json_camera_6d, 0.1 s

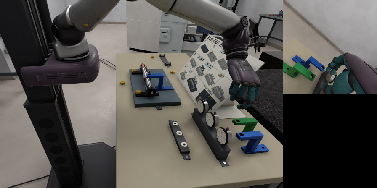R 317 23 530, -6 85 52, 18 52 -83, 30, tips 15 24 125, 23 69 125, 6 69 125, -10 40 66, -21 39 60. Base. Camera 1331, 4 -84 -55
{"arm": {"position": [0.317, 0.023, 0.530], "rotation": [0.982, -0.048, 0.184, 0.182, 0.523, -0.833], "gripper": 0.030, "thumb": [0.015, 0.024, 0.125], "index": [0.023, 0.069, 0.125], "middle": [0.006, 0.069, 0.125], "ring": [-0.010, 0.040, 0.066], "little": [-0.021, 0.039, 0.060]}, "base": [0.000, 0.000, 0.000]}

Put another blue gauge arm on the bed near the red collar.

{"arm": {"position": [0.360, 0.055, 0.504], "rotation": [0.987, -0.048, 0.153, 0.155, 0.536, -0.830], "gripper": 0.030, "thumb": [0.015, 0.024, 0.124], "index": [0.023, 0.069, 0.125], "middle": [0.006, 0.070, 0.125], "ring": [-0.009, 0.040, 0.066], "little": [-0.021, 0.039, 0.060]}, "base": [0.000, 0.000, 0.000]}
